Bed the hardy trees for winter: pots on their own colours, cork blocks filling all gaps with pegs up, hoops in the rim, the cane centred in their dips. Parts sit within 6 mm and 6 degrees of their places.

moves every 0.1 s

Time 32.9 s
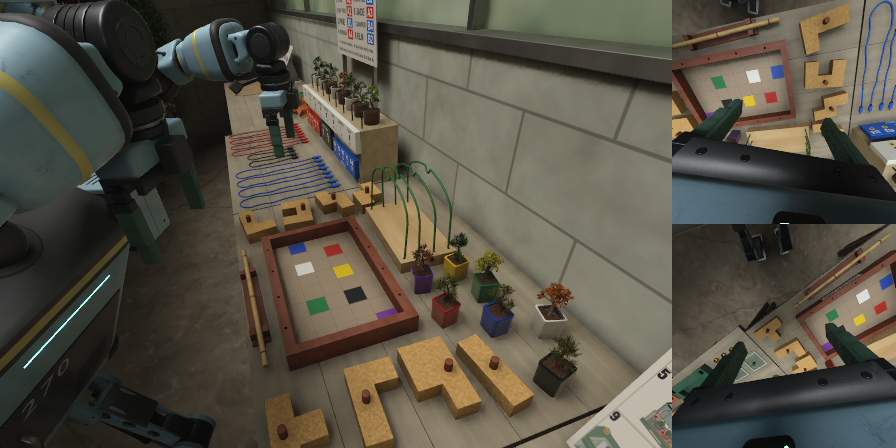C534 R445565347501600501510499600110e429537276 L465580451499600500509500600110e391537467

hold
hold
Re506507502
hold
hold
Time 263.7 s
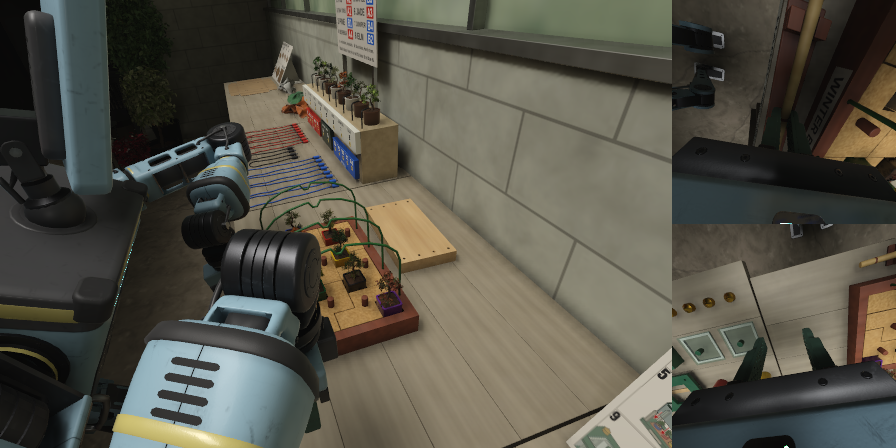C534 R485608312501600501471500596050e461577242 L441650396520598507592479532011e425582469

L503476501e495481501
L506468502
L510458503499500501500
L513450504499501502500
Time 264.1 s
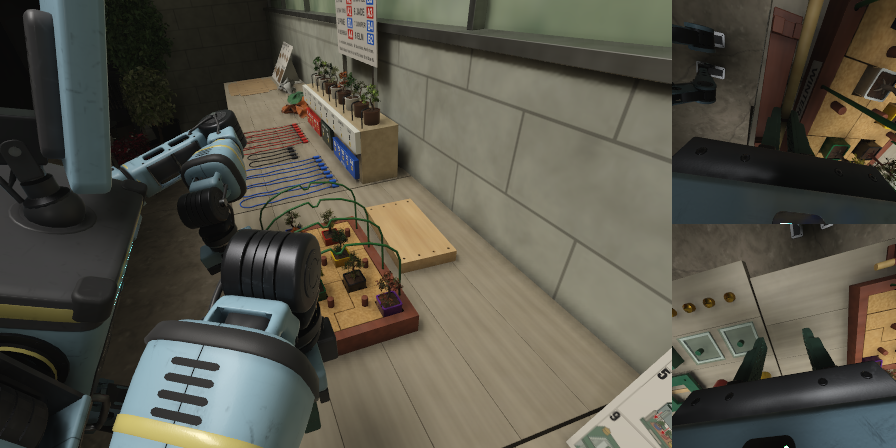C534 R485608312501600500471500596050e461577242 L444636397520598506592479532011e422573470

L514448505499501502500
L514448505499500502500
L515448505499500502500e491476497
L518450505499501502500e493477495
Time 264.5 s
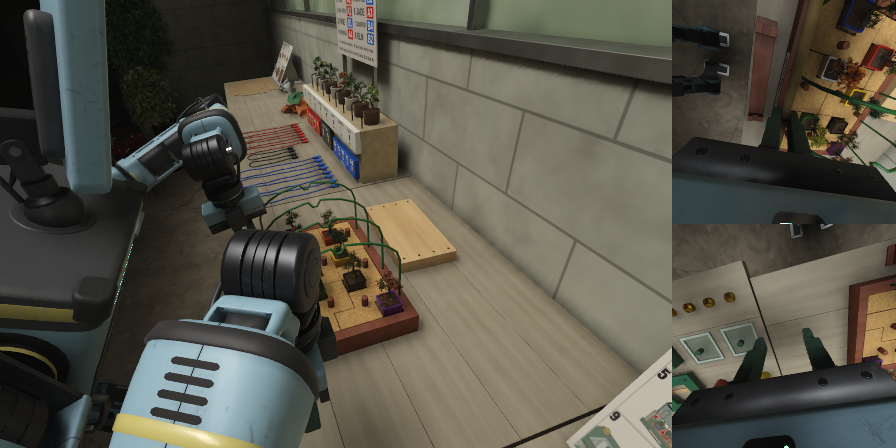C534 R485608312501600500471500596050e461577242 L449616399517598505593483532011e418563471

L526456508499501503500
L534465512499501505500
L543480515498501506500
L548492516498501506500
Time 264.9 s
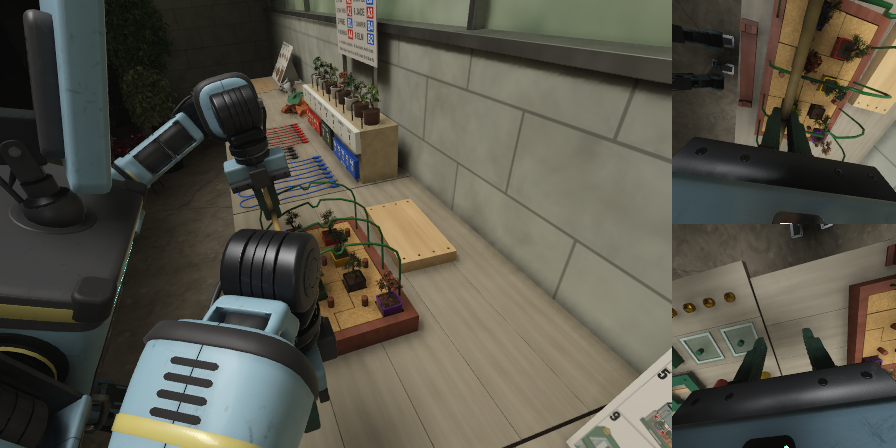C534 R485608312501600500471500596050e461577242 L465598404509600502595491530011e420560467

L547499516498500505500e516505484
L543501515499500504500e515504483
L532501511499501503500e512505486
L520502507500501502500e508503490
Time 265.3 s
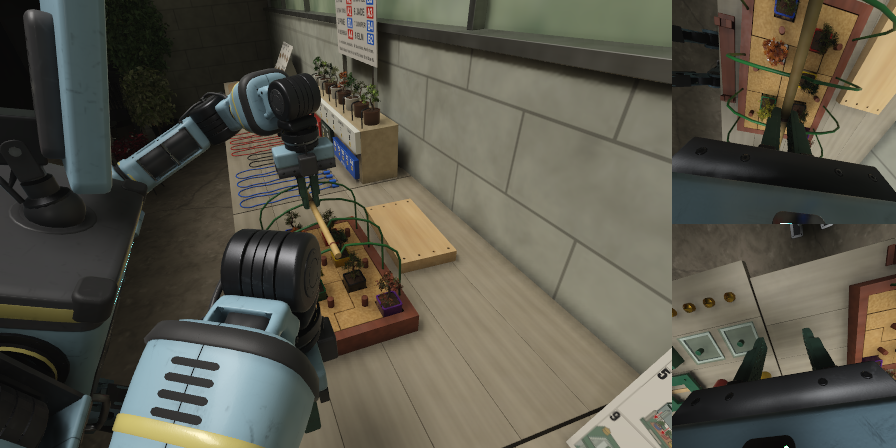C534 R485608312501600500471500596050e461577242 L482597409501600500596499529011e426562460

L509501503
hold
L500501500
hold
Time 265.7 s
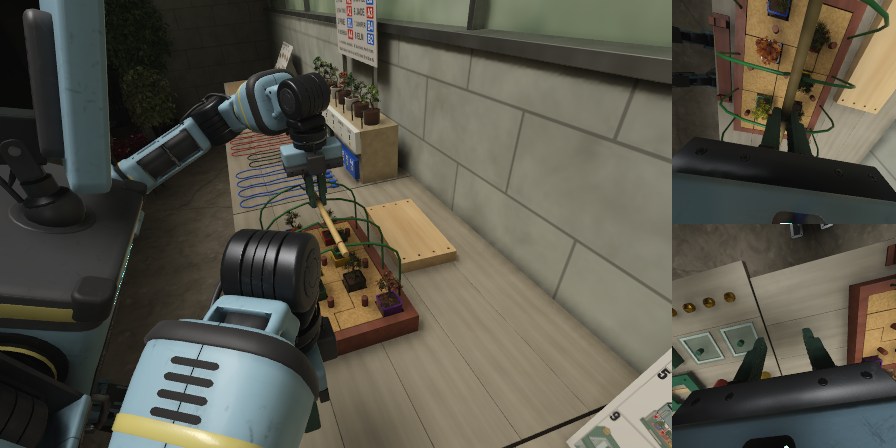C534 R485608312501600500471500596050e461577242 L485597410501600500596499529011e427562458

hold
hold
L500501500
L500504499
L500506499
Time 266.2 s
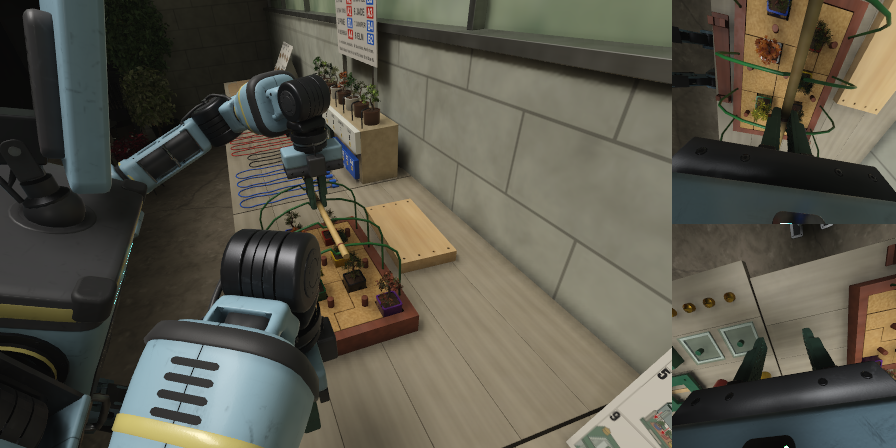C534 R485608312501600501471500596050e461577242 L485599410501600500596499529011e427563458

L500506499
L500505500500499500500
L500506500
L500506500
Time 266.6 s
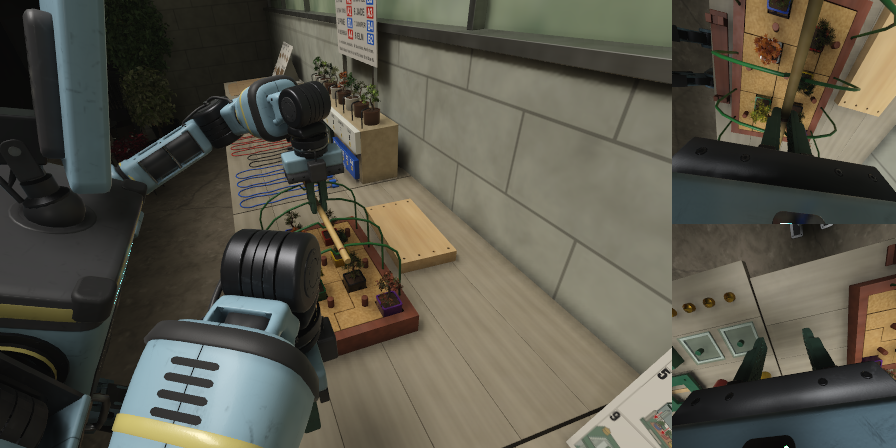C534 R485608312501600501471500596050e461577242 L485601410501600500595499530011e427564459

L500505500
L500505500
L500505500
L500506500
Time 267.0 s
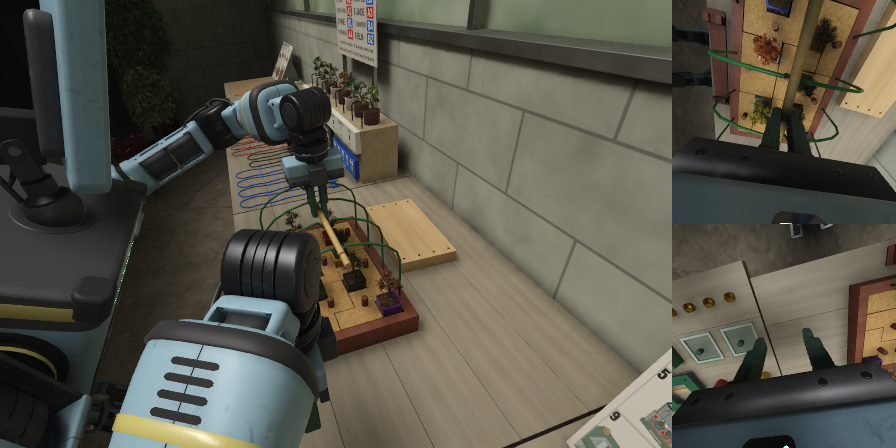C534 R485608312501600501471500596050e461577242 L485603410501600500595499530011e427565459

L500506500
L500505500
L500504500
L500503500
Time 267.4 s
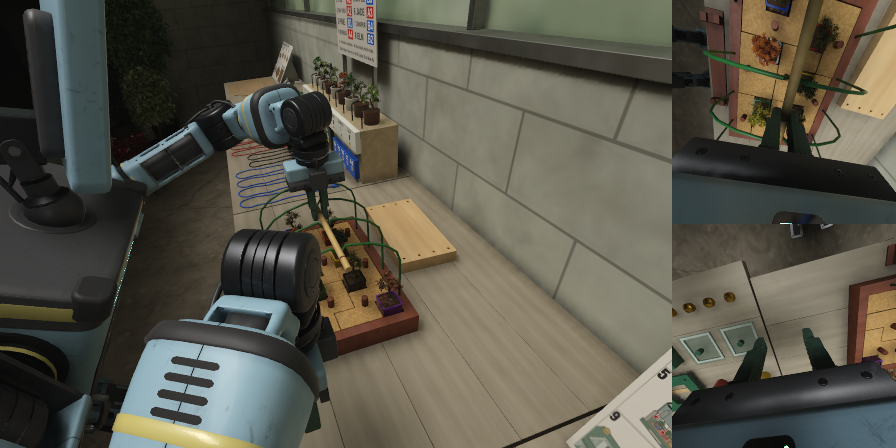C534 R485608312501600501471500596050e461577242 L485605410501600500596499530011e428567460

L500499500
hold
hold
hold
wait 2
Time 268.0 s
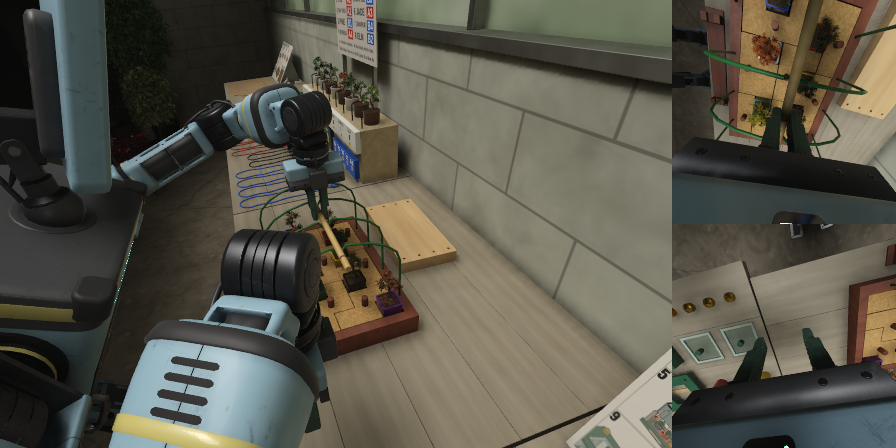C534 R485608312501600501471500596050e461577242 L485605410501600500595499530011e428567460

L500500500500500500520
hold
hold
hold
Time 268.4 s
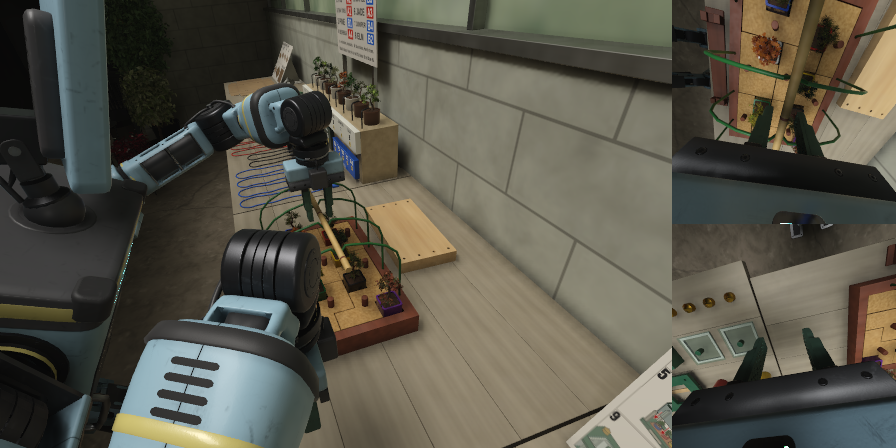C534 R485608312501600501471500596050e461577242 L485605410501600500595499530031e428567460

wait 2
L500495500
L499489500
L498480500
L494473498500500500540
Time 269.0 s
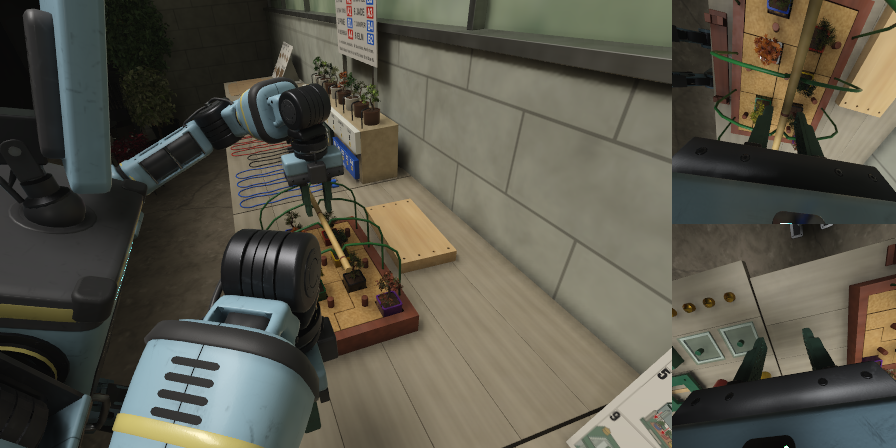C534 R485608312501600501471500596050e461577242 L484600410501600500595499530031e427565459

L481472493500500500540e490479500
L468476489500500500540e483474506
L463479488500500500534e483479508
L466482489e487486506
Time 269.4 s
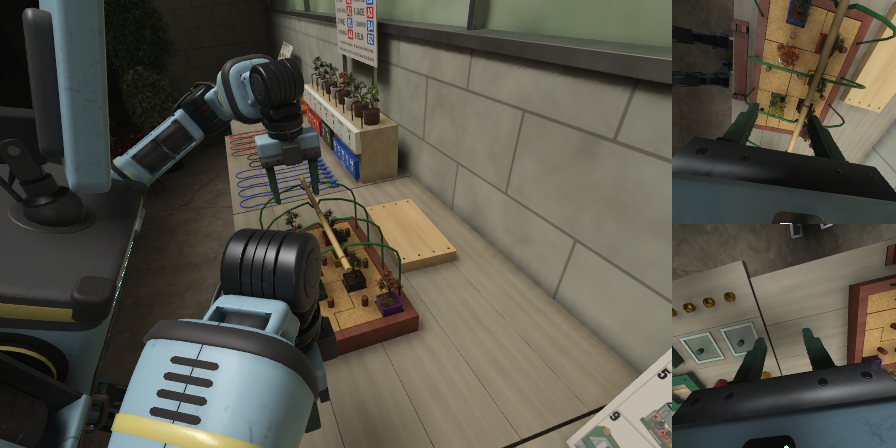C534 R485608312501600501471500596050e461577242 L473589406501600500595499530075e422555461

L476488492e492493504
L486493495e495495502
L494497498
hold
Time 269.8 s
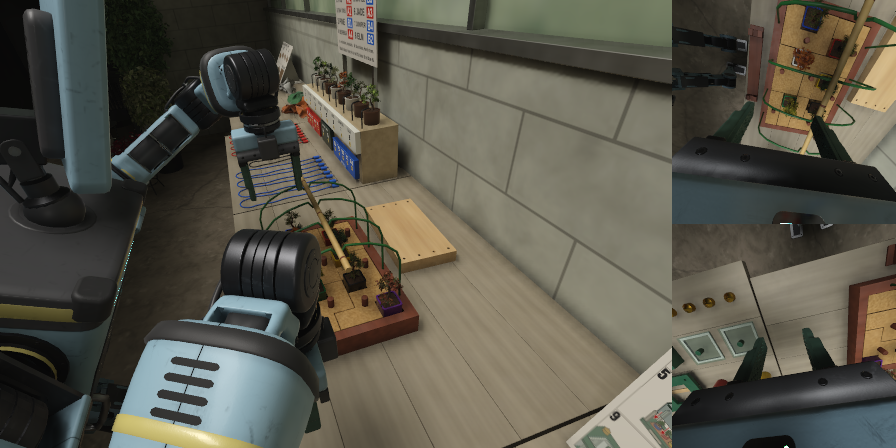C534 R485608312501600501471500596050e461577242 L466586404501600500595499530080e419553462

hold
hold
hold
hold
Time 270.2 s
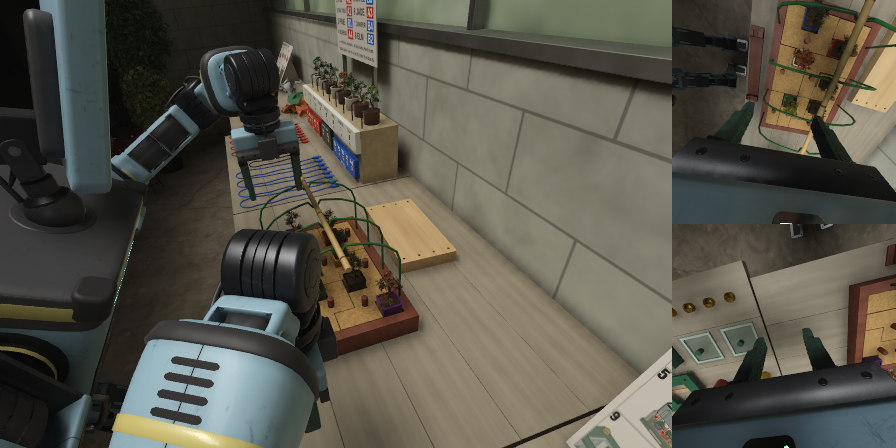C534 R485608312501600501471500596050e461577242 L466586404501600500595499530080e419553462

hold
hold
hold
hold
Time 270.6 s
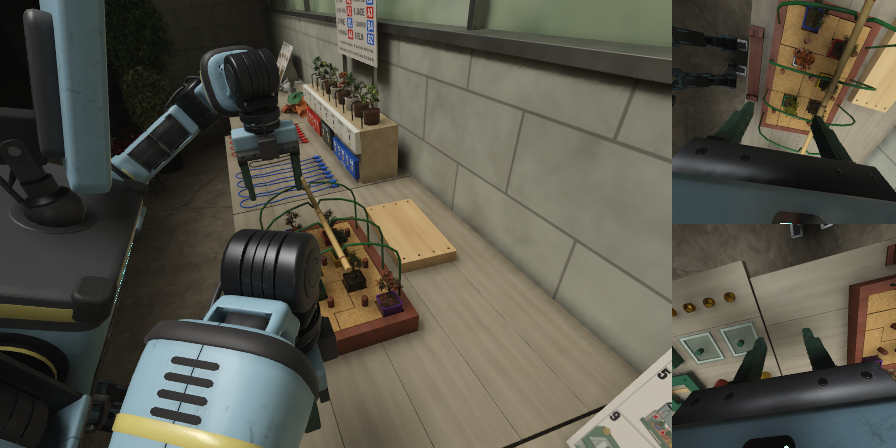C534 R485608312501600501471500596050e461577242 L466586404501600500595499530080e419553462

done
